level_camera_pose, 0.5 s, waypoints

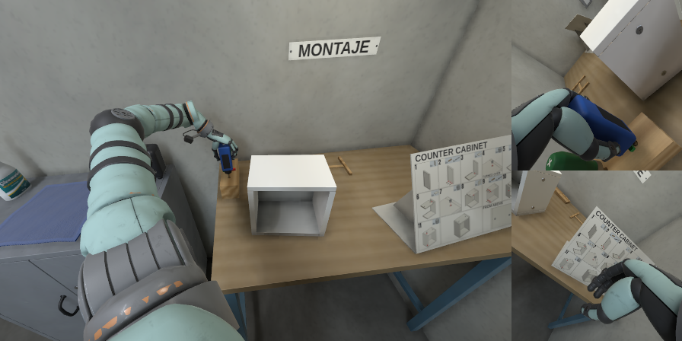R 546 312 151, 0 100 0, 7 0 100, 18, tips 12 24 105, 20 55 106, 5 54 106. L -131 412 638, 4 100 2, -100 4 -6, 43, tips 15 -9 104, 18 -65 106, 3 -64 106. Base. Head 54 35. Camera 582, -3 60 80, 100 5 0
R636578288500600500507500600018t500500500i500500500m500500500 L467603410504600502400504494043t500500500i500500500m500500500 B500500500 E500500

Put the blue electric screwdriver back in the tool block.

R636578288499600499507502600018i500499500 L467603410504600502400504494069t497510500i499485499m500487500 E498500
